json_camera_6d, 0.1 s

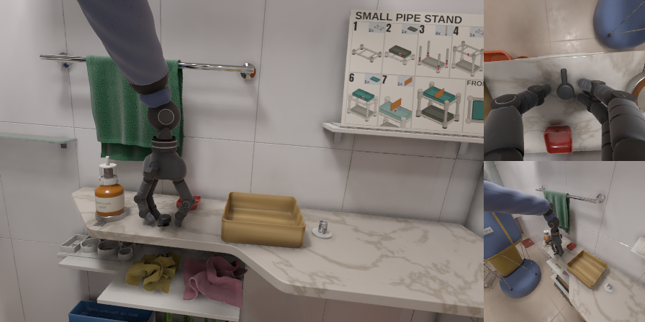R -200 146 678, -6 97 25, -97 -11 21, 46, tips 0 -35 177, 15 34 178, -15 34 178. Camera 345, 7 -97 -25
{"arm": {"position": [-0.200, 0.146, 0.678], "rotation": [-0.227, 0.227, -0.947, -0.972, -0.110, 0.207], "gripper": 0.046, "thumb": [0.000, -0.035, 0.177], "index": [0.015, 0.034, 0.178], "middle": [-0.015, 0.034, 0.178]}}

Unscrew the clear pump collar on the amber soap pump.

{"arm": {"position": [-0.199, 0.132, 0.675], "rotation": [-0.236, 0.226, -0.945, -0.970, -0.113, 0.215], "gripper": 0.047, "thumb": [0.000, -0.035, 0.176], "index": [0.015, 0.034, 0.178], "middle": [-0.015, 0.034, 0.178]}}
